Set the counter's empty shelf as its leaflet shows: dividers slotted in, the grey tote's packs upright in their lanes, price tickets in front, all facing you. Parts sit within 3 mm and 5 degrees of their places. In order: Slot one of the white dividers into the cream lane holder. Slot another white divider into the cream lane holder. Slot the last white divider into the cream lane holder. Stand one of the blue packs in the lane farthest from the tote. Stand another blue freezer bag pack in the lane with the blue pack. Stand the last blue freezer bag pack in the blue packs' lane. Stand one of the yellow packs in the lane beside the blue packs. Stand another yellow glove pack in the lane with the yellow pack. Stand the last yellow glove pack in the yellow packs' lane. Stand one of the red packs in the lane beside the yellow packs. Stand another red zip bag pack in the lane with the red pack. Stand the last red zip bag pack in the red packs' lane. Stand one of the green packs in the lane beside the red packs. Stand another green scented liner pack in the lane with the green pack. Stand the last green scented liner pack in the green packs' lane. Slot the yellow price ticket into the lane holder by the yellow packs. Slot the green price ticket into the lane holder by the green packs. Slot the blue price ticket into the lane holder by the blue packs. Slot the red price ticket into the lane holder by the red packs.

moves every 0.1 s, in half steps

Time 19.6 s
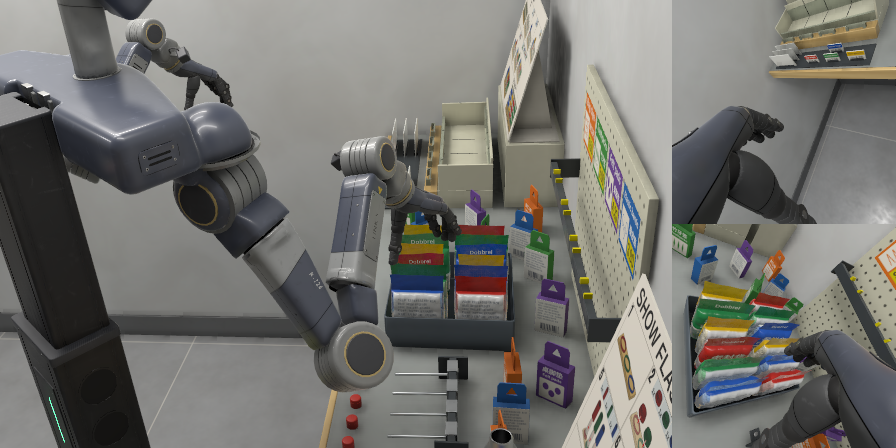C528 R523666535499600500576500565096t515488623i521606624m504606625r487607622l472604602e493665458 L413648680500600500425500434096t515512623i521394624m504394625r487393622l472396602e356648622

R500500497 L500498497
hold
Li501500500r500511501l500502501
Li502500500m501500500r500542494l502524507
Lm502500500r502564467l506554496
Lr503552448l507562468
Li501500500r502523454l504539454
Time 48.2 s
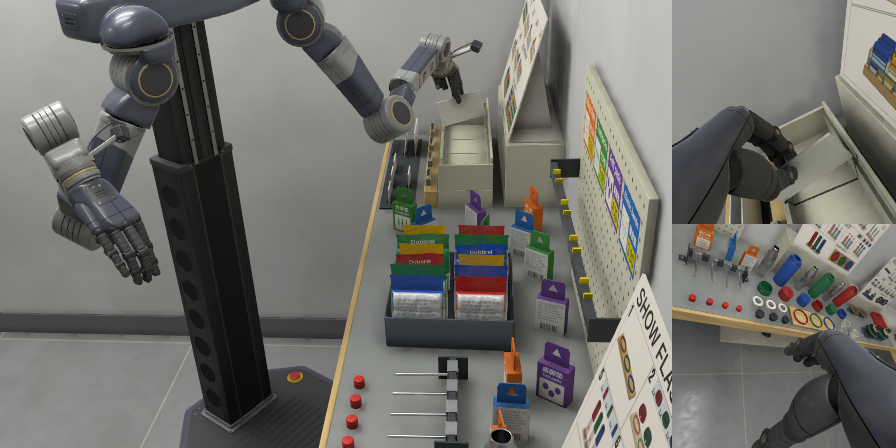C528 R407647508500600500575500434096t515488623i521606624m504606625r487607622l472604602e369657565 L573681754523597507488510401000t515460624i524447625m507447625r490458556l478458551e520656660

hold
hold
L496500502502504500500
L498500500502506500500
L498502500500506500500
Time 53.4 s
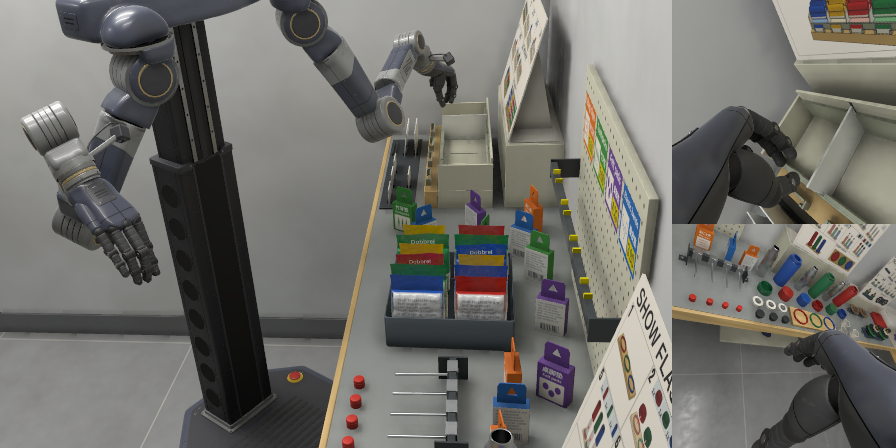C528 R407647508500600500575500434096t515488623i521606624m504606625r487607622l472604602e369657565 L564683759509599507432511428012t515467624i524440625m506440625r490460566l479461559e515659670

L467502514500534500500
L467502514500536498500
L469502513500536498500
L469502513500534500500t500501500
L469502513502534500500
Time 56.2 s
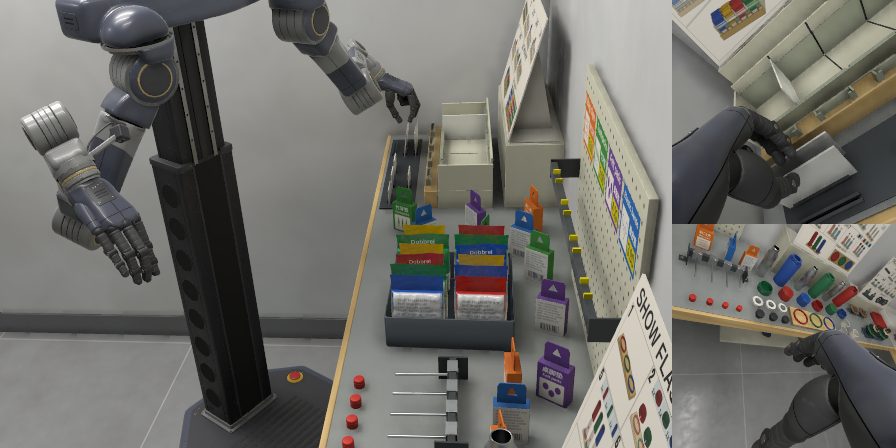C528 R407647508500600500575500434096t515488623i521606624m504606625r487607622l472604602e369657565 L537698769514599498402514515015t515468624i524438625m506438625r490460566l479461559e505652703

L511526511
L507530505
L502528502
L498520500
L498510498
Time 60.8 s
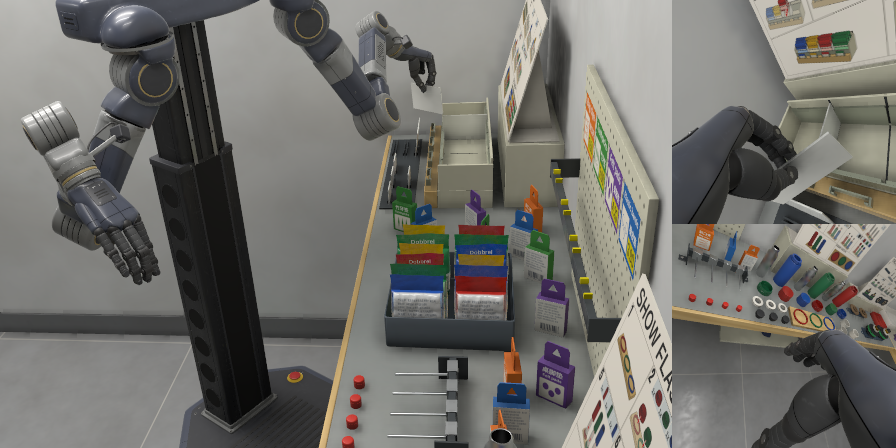C528 R407647508500600500575500434096t515488623i521606624m504606625r487607622l472604602e369657565 L551670751517599500418514445000t516460624i524446625m507448625r490458556l478458551e513660673

L523498467496464496500
L523498467496464496500
L523498467498464496500
L523498467498464496500
L524498465498464496500
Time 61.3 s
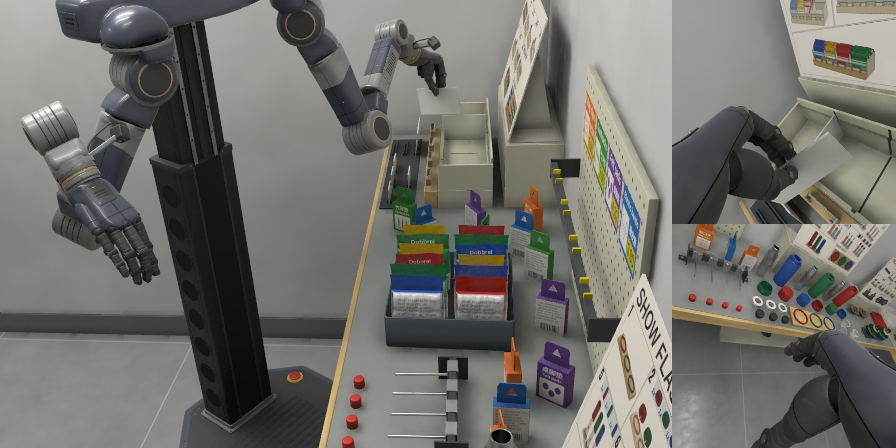C528 R407647508500600500575500434096t515488623i521606624m504606625r487607622l472604602e369657565 L558669742520598504442515419000t516460624i524446625m507448625r490458556l478458551e506663660

L524498465498464496500
L523498467498464496500
L523500469498466496500
L523504469498468496500
L523524475498474496500
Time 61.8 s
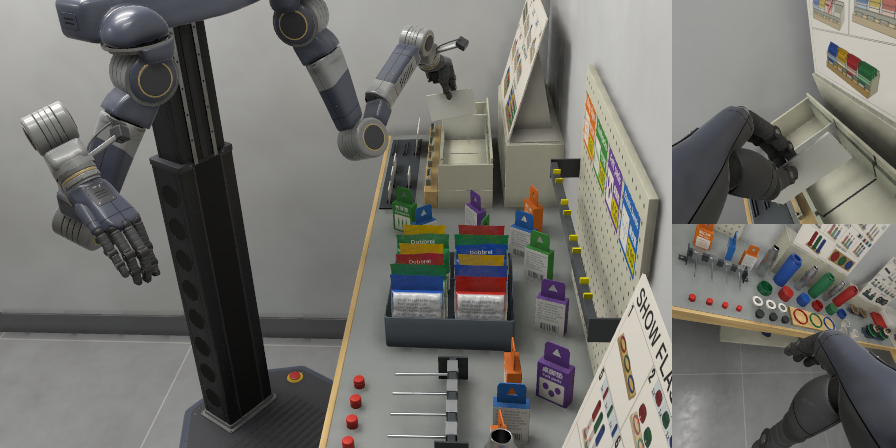C528 R407647507500600500575500434096t515488623i521606624m504606625r487607622l472604602e369657565 L565669732521597509473515405000t516460624i524446625m507448625r490458556l478458551e504663651

L524546483498482498500
L519552492
L514546496
L506528501
Lt499487495r500499500
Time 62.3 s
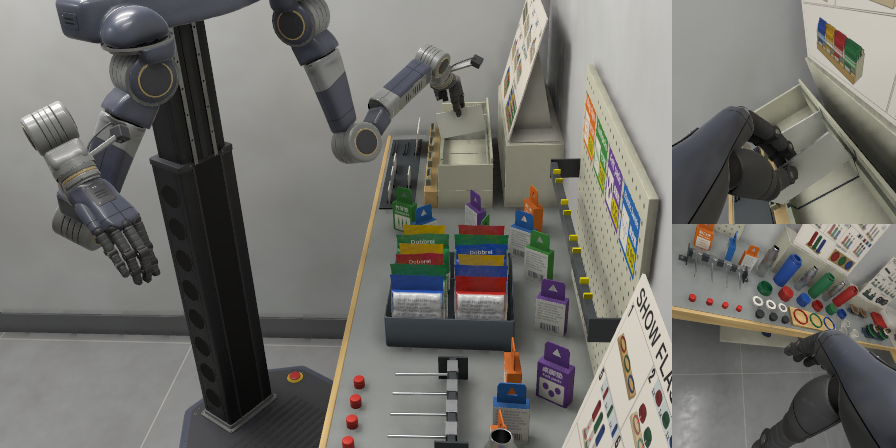C528 R407647508500600500575500434096t515488623i521606624m504606625r487607622l472604602e369657565 L570681730521597510481514403000t516460624i524446625m507448625r490458556l478458551e500664650

hold
L498498500500498498500
hold
L498500502500500500500
L500502502e505498493
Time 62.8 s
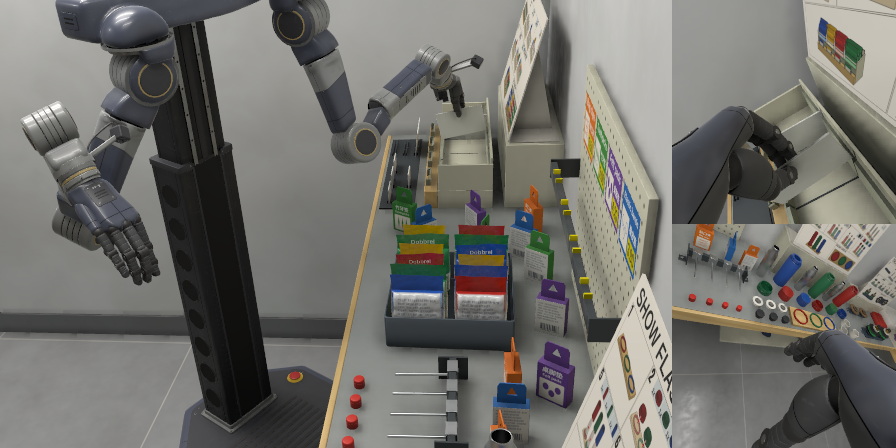C528 R407647507500600500575500434096t515488623i521606624m504606625r487607622l472604602e369657565 L570681730522597510481514403000t515460624i524446625m507448625r490457556l478458551e500665650

L502508502
L504514502
L502518502
L500520502
L502518502500500504500
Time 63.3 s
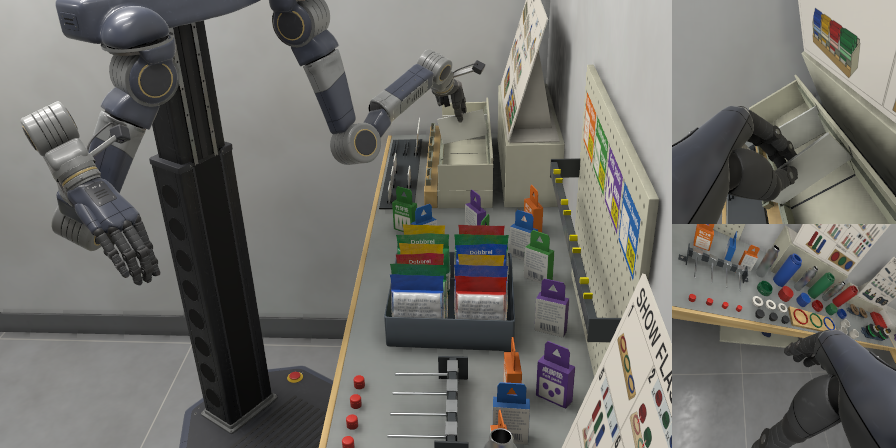C528 R407647508500600500575500434096t515488623i521606624m504606625r487607622l472604602e369657565 L571685730521597510481514403000t515460624i524446625m507448625r490457556l478458551e499665650

L506514499501500510500
L508512499501500512500
L510512501502500514500
L508512501502500514500
L508512499501500512500
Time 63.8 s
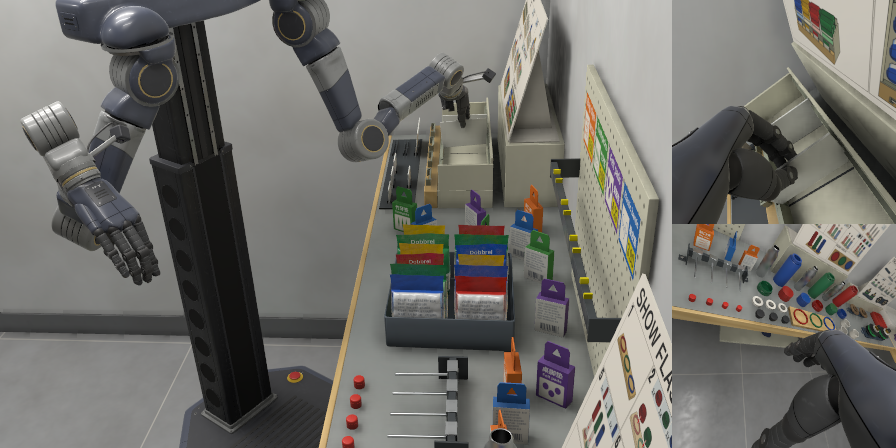C528 R407647507500600500575500434096t515488623i521606624m504606625r487607622l472604602e369657565 L573689729510599511480513403000t515460624i524446625m507448625r490457556l478458551e504663649

L508514499501500512500
L508514499501500512500
L504518502501500508500
L500522502
L500514500
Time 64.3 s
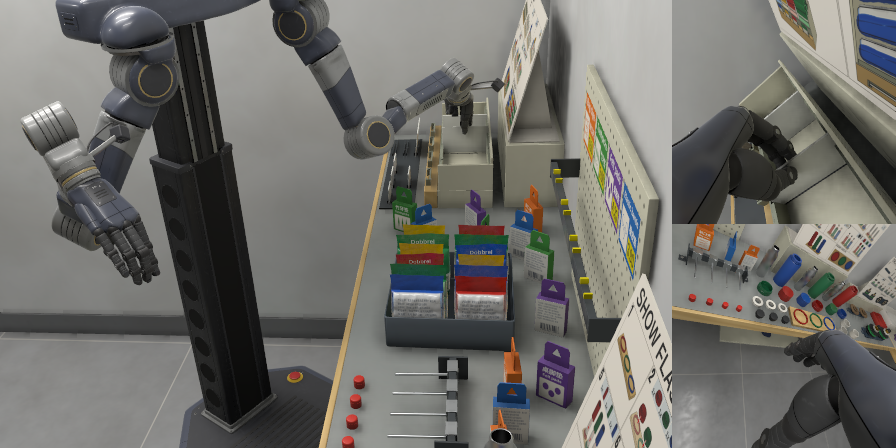C528 R407647508500600500575500434096t515488623i521606624m504606625r487607622l472604602e369657565 L574694729502599512479512403000t515460624i524446625m507448625r490457556l478458551e507662649

L500504500
hold
Lt501486495i499504498
Lt501490497i499503499m499505498
Lt500497499i500501500m500502499
Lt500501500i500499500m500499500
Lt500502500i500498500m500498500
Lt500503500i500497500m500497500
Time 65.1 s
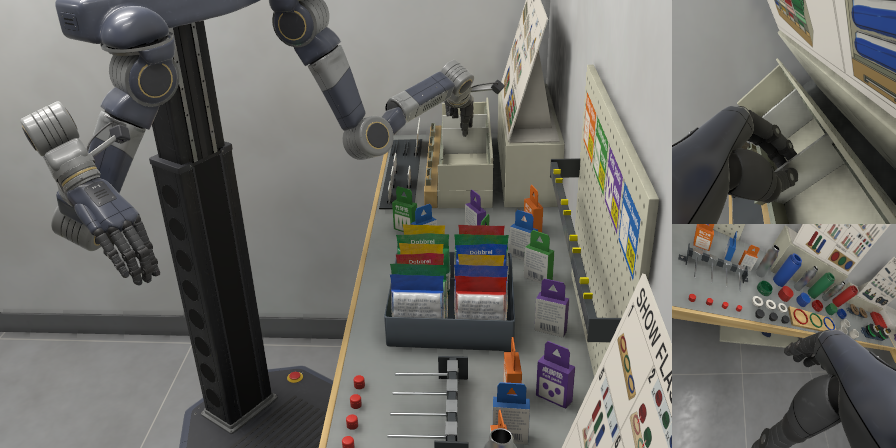C528 R407647507500600500575500434096t515488623i521606624m504606625r487607622l472604602e369657565 L574694729502599512479512403002t515462624i524445625m507446625r490457556l478458551e507662649

Lt500504500i500496500m500496500
L498500502m500496500
Lm500496500r500500503l500500503
Lr500503506l501502505
Li500499500m499498500r500502504l501503505
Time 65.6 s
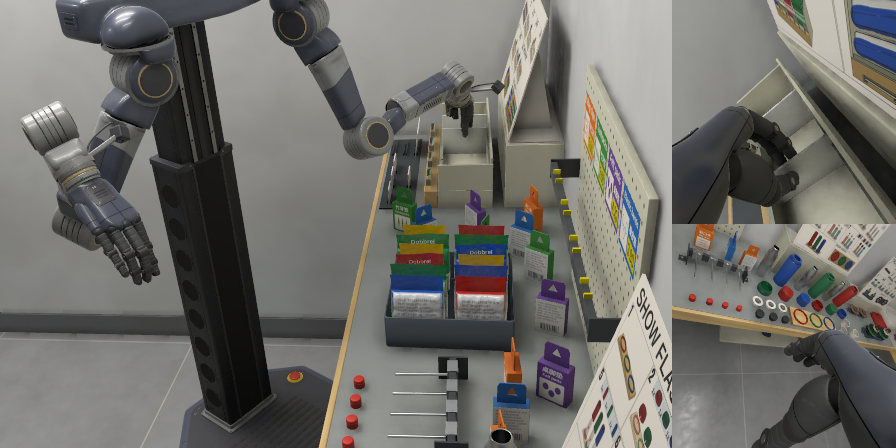C528 R407647508500600500575500434096t515488623i521606624m504606625r487607622l472604602e369657565 L574694729502599512479512403010t515466624i524441625m507440625r490459560l478459555e507662649

L498496502r500502506l501502504
L498474502r500501505l500500503
L498452502l500500503
L494446505500506500500r500500502
L489454511500514502500t500501500
